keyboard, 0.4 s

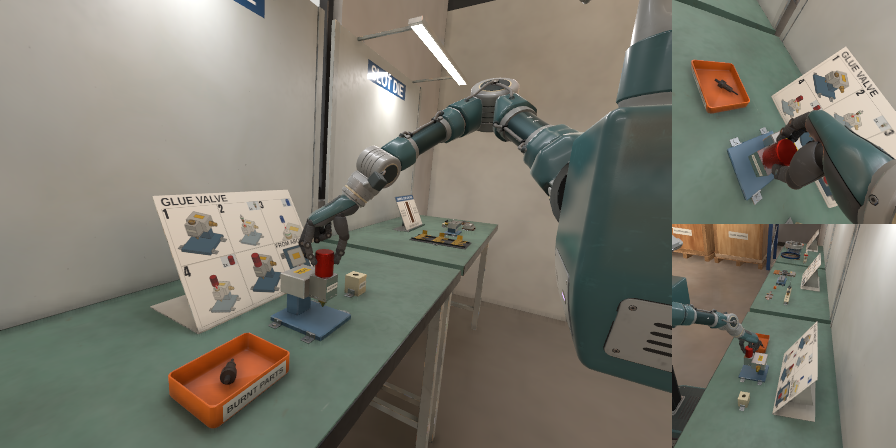R -15 187 617, 0 100 0, -100 0 -5, 31, tips 13 23 124, 24 69 125, 6 70 125, -10 42 56, -22 42 51. Base. Camera 339, 1 18 98, 100 -5 0

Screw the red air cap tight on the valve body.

> w1 e31 x15 thumb 2 1 0 ring 0 1 0 B 0 0 0.1
